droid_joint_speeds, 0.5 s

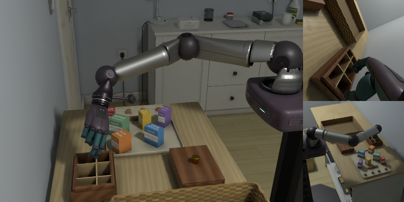R joints 36 92 84 63 -53 52 -91, 717 79 98, 41 7 -91, -9 100 3, 58, tips 15 11 124, 23 84 125, 6 84 125, -10 40 64, -21 39 58. Torso joints 724. Base. Camera 681 1018 725, -15 -88 -45, -99 16 0

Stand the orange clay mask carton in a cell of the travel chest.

[0.37, 0.05, 0.12, 0.14, 0.07, 0.63, -0.66, 0.38, 0.000, 0.000, 0.000, 0.000, 0.000, 0.000, 0.000, 0.000, 0.000, 0.000, 0.000, 0.002, 0.000, 0.000, 0.002, 0.001, 0.000, 0.000, 0.000]
